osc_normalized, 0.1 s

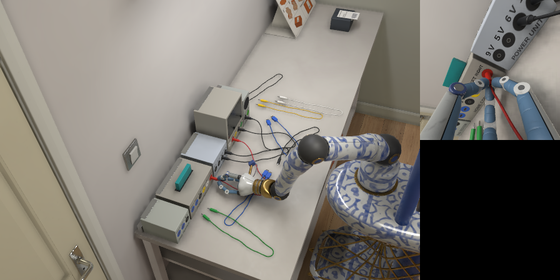R 626 198 867, 98 2 -18, -18 0 -98, 7, tips 0 -10 146, 11 6 146, -10 5 147. Base. Camera 68 1230 2287, 35 -61 -71, -90 -43 -8

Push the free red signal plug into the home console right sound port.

[0.008, 0.002, 0.004, 0.000, 0.000, 0.000, 1.00, 0.000, 0.029, -0.016, -0.025, -0.016, -0.018, 0.028, -0.017, -0.018, 0.000, 0.000, 0.000]
